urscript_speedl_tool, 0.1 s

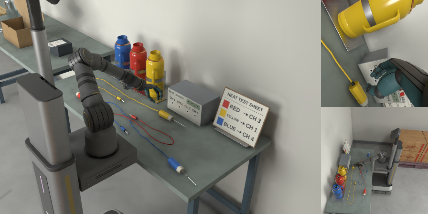R -17 993 1650, 39 90 -20, 72 -16 68, 22, tips 14 27 102, 18 58 104, 4 64 104. Base. Camera 1083, 0 53 85, 100 -1 0

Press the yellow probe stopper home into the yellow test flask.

speedl(in_tool([0.002, 0.002, 0.013, -0.01, 0.02, -0.02]), a=5)
rq_move(112)
set_thumb([0.000, 0.000, 0.000])
set_index([0.000, 0.000, 0.000])
set_middle([0.000, 0.000, 0.000])
set_base([0.000, 0.000, 0.00])
